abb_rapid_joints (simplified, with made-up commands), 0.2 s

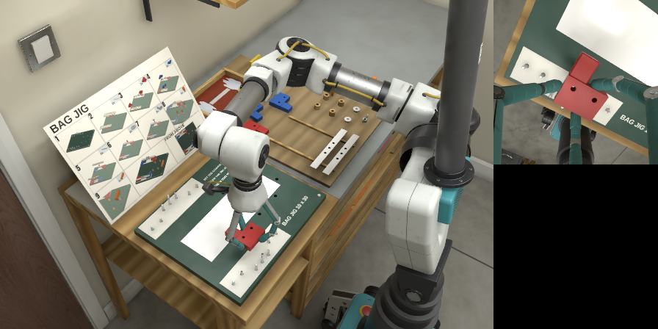R joints 111 -2 -84 95 -80 96 12, 384 184 89, 0 -1 -100, -8 -100 1, 44, tips 0 -27 199, 25 15 199, -26 15 199. Torso joints 194. Base. Camera 56 705 1004, 36 -57 -73, -85 -53 -1
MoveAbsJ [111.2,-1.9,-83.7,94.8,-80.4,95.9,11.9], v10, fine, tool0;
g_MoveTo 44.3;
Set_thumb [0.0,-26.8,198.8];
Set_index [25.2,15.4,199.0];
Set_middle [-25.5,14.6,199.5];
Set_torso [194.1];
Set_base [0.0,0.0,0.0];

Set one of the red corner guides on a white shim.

MoveAbsJ [111.4,-11.2,-84.6,86.5,-81.4,94.4,12.8], v300, fine, tool0;
g_MoveTo 29.7;
Set_thumb [0.0,-19.9,197.5];
Set_index [10.0,9.2,195.0];
Set_middle [-9.5,9.5,195.5];
Set_base [0.0,-0.2,0.0];
